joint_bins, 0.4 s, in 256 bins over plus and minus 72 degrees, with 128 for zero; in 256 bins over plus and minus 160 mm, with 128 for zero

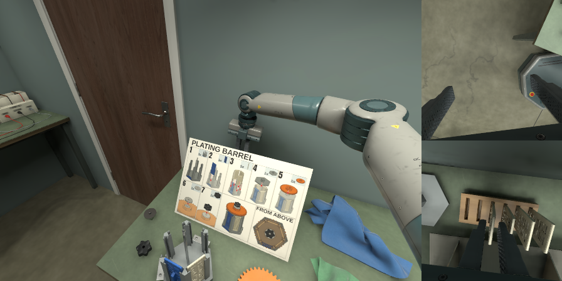R joints 97 25 -104 68 -79 79 -108, 752 -184 133, 3 4 -100, -51 -86 -5, 20. L joints 153 80 -120 111 -69 116 -147, 402 521 372, 0 0 -100, 0 -100 0, 128. Torso joints 678. Base. Camera 145 -5 624, 84 -7 -54, -8 -100 0

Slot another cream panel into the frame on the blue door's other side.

128 128 128 128 128 128 128 39 128 128 128 128 128 128 128 255 128 128 128 128
